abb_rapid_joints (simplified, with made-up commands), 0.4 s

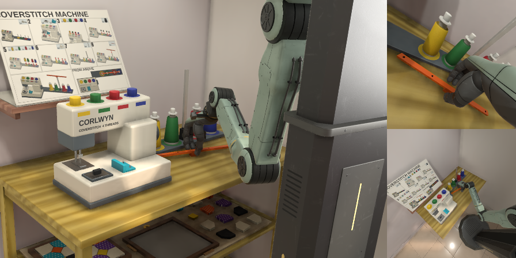R joints 15 6 109 8 -76 -11, 605 -96 29, 5 0 -100, 100 -6 5, 33, tips 19 30 148, 31 82 150, 9 82 150, -13 48 80. Torso joints 594. Base. Camera -704 752 615, 80 -51 -31, -52 -85 6
MoveAbsJ [15.5,5.8,108.5,8.0,-75.5,-11.3], v10, fine, tool0;
g_MoveTo 32.5;
Set_thumb [19.0,30.3,148.5];
Set_index [30.6,81.8,150.0];
Set_middle [8.5,82.1,150.1];
Set_ring [-13.3,48.4,79.6];
Set_torso [593.6];
Set_base [0.0,0.0,0.0];

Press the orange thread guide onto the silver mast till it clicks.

MoveAbsJ [15.5,5.4,107.7,8.0,-74.2,-11.4], v20, fine, tool0;
g_MoveTo 20.0;
Set_thumb [19.0,35.3,148.5];
Set_index [30.6,74.7,150.1];
Set_middle [8.5,73.8,150.2];
Set_ring [-13.3,48.2,79.1];
Set_base [0.1,0.0,0.0];
